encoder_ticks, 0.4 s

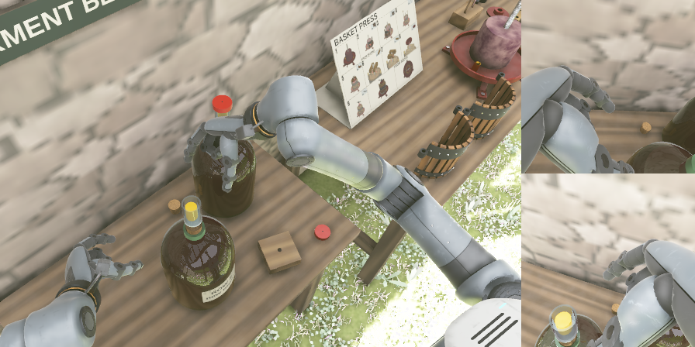R joints 81 22 -27 91 60 -99 68, 583 91 441, -16 43 -89, 98 17 -9, 56, tips 17 -3 124, 28 95 125, 6 44 75, -13 40 67. L joints 16 78 9 99 -86 66 -127, 565 298 337, 17 -70 -69, -93 -35 14, 41, tips 16 -7 124, 27 -85 125, 6 -44 75, -13 -40 67. Torso joints 516. Camera 159 298 1104, 45 -35 -82, -55 -83 5
2975,2296,1739,3087,2733,923,2823,56,17,-3,124,28,95,125,6,44,75,-13,40,67,2227,2939,2154,3174,1075,2802,598,41,16,-7,124,27,-85,125,6,-44,75,-13,-40,67,516

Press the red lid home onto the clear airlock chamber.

2957,2305,1741,3107,2729,923,2825,52,17,1,124,27,91,125,6,44,75,-13,41,67,2229,2939,2153,3174,1075,2803,599,40,17,-7,124,27,-85,125,6,-44,75,-13,-40,67,516
